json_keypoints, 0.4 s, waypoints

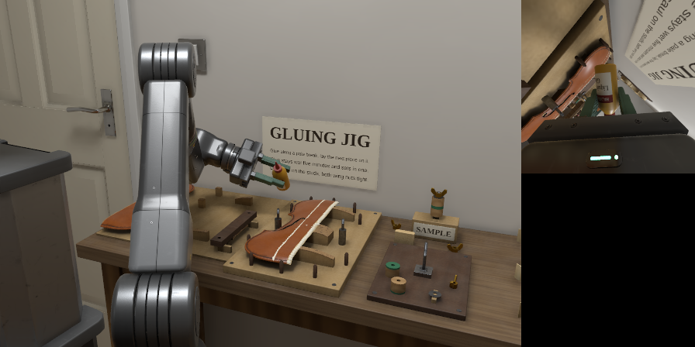R 622 88 112, 31 -90 -30, 74 3 67, 34. Base. Camera -416 -460 507, 82 48 -31, 50 -86 -1
{"arm": {"points": [585.9, 196.5, 148.4, 602.4, 87.3, 94.0, 642.6, 88.8, 130.2]}, "base": [0.0, 0.0, 0.000]}

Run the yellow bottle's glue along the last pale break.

{"arm": {"points": [596.7, 237.1, 118.3, 614.1, 121.5, 81.9, 660.3, 136.6, 89.1]}}
